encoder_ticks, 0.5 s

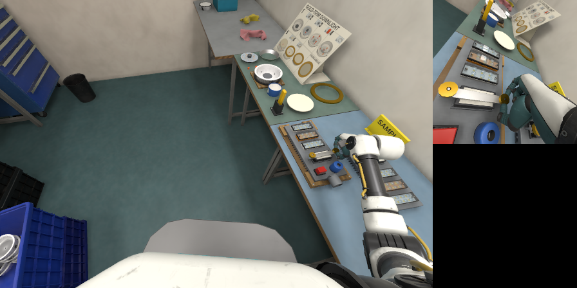R joints 14 36 79 35 -58 -1, 504 -487 61, 0 0 -100, 100 -9 0, 8, tips 17 31 106, 18 63 107, 6 45 63, -10 43 56, -22 41 51. Torso joints 437. Base. Camera 64 -3 709, 57 4 -82, 7 -100 0
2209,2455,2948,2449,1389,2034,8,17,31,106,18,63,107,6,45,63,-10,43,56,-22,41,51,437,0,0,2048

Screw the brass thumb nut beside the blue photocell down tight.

2208,2458,2946,2455,1390,2029,0,23,45,98,21,46,99,6,45,63,-10,43,56,-21,41,51,437,0,0,2048
